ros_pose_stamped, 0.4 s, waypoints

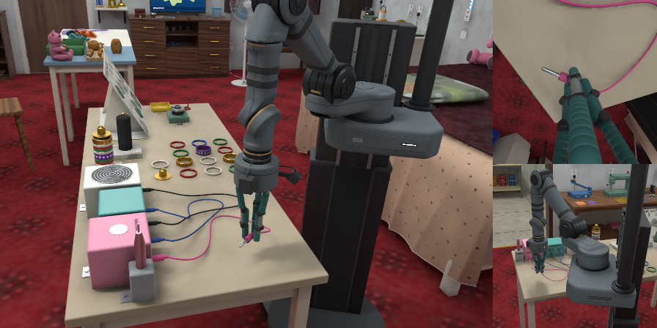R 363 -265 64, 0 0 -100, -68 -74 0, 18. Base. Camera 1216 -187 652, -90 -11 -43, -14 99 5
pose: {position: {x: 0.3633, y: -0.2652, z: 0.0640}, orientation: {x: 0.932, y: -0.362, z: -0.001, w: 0.000}}
gripper: {position: 0.0180}
base: {forward: 0.0000, left: 0.0000, turn_left: 0.000}

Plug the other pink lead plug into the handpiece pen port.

pose: {position: {x: 0.4457, y: -0.3209, z: 0.0582}, orientation: {x: 0.831, y: -0.556, z: 0.003, w: -0.009}}
gripper: {position: 0.0008}
base: {forward: -0.0001, left: -0.0001, turn_left: 0.000}
